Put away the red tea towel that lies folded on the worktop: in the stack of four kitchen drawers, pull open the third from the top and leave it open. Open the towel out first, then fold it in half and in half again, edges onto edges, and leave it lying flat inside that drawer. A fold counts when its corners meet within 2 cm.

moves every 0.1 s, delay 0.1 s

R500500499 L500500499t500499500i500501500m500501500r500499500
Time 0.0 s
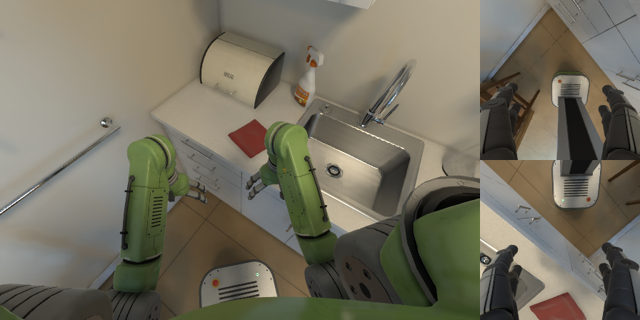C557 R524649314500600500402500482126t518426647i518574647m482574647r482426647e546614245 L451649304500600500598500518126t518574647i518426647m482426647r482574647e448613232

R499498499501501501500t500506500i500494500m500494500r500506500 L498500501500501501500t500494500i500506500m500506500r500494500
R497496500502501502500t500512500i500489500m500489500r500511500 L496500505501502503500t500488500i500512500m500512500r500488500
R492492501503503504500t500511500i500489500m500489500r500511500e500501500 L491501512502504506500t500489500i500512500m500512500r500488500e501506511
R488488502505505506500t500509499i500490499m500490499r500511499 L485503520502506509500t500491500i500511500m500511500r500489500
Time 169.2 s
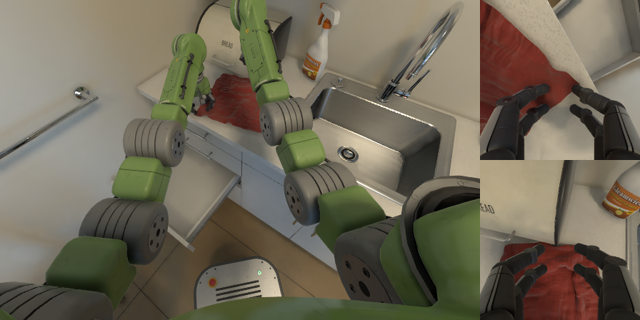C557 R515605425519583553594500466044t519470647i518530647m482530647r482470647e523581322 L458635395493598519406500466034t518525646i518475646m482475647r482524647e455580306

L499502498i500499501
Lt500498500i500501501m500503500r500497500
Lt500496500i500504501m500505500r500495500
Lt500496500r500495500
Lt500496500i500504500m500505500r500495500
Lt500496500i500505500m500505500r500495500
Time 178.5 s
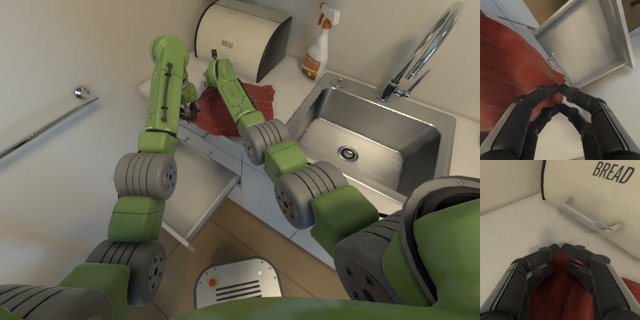C557 R470632438479560577597500526000t519493647i518509647m482519647r482482647e514594319 L450628378493598519406500466000t518505647i518492647m482495648r482505648e451590292

Rt500506500i500494500m500493500r500506500
Ri500492499m500493499r500506499
Rm500493499r500506499
Rm500493499r500506500
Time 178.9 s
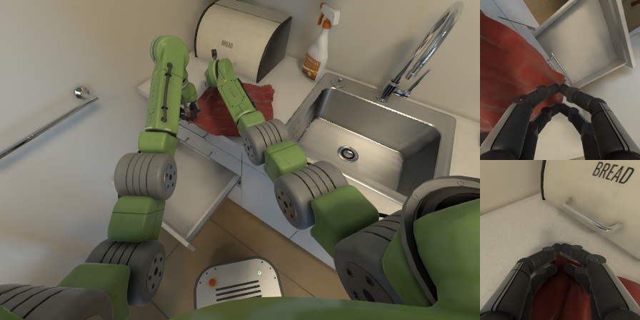C557 R470632438479560577597500526000t519496649i518508649m482514647r482488647e514594319 L450628378493598519406500466000t518505647i518492647m482495648r482505648e451590292

Rm500493499r500505500
Rm500493499r500505500
Rm500493499r500506499
Rm500493499r500507499
Rm500497499r500507499
Rt500510496i500486494m500490496r500510496
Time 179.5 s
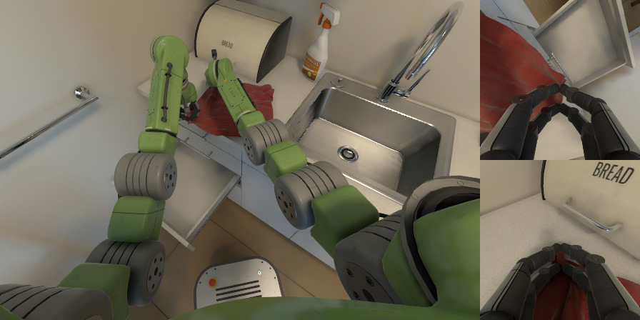C557 R470632438479560577597500526000t519495649i518507649m482511648r482492648e514594319 L450628378493598519406500466000t518505647i518492647m482495648r482505648e451590292

Rt500520489i500471484m500474486r500525486
Rt500531480i500457469m500459473r500538472
Rt500536473i500451458m500453463r500544463
Rm500453463r500544463
Rt499534474i500451458
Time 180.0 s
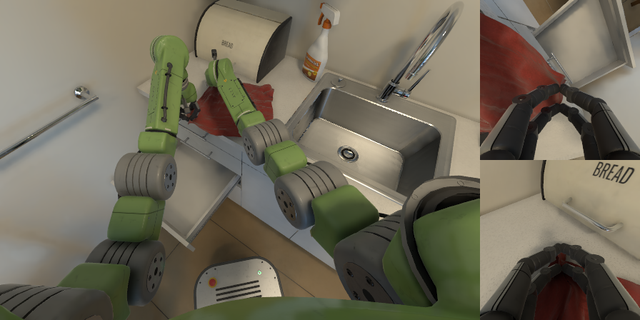C557 R470632438479560577597500526000t519498648i518507649m482510647r482495647e514594319 L450628378493598519406500466000t518505647i518492647m482495648r482505648e451590292

hold
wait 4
R501499497
R502494496
R505484494
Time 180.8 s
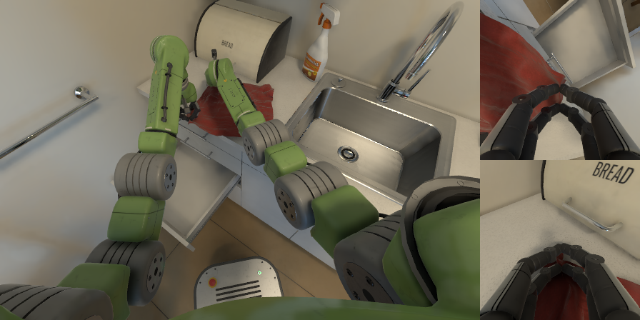C557 R470632438479560577597500526000t518498647i518507649m482510647r482495647e514595318 L450628378493598519406500466000t518505647i518492647m482495648r482505648e451590292

R507474493
R507469493
R507471493
R505478494
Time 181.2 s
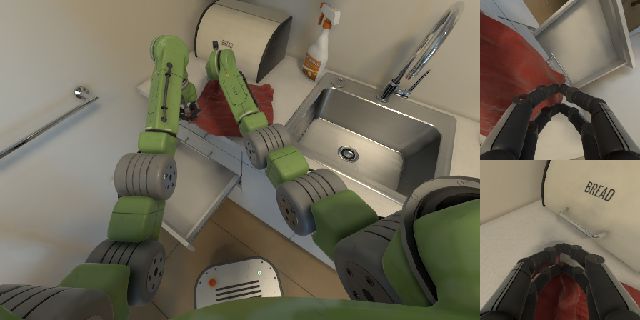C557 R472622436479560577597500526000t518498647i518507649m482510647r482495647e515597317 L450628377493598519406500466000t518505647i518492647m482495648r482505648e451590292

R503486496
hold
hold
R501499498
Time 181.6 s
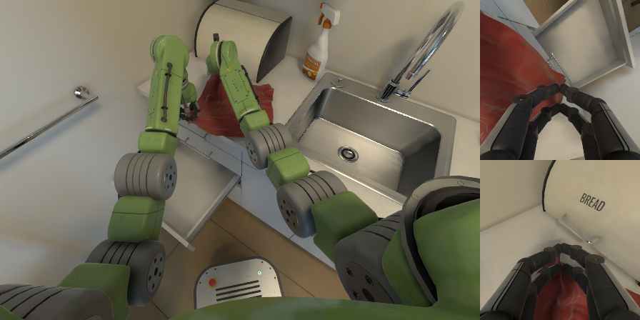C557 R473618435479561577597500526000t518498647i518507649m482510647r482495647e516596316 L450628378493598519406500466000t518505647i518492647m482495648r482505648e451590292

hold
hold
hold
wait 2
R500499499
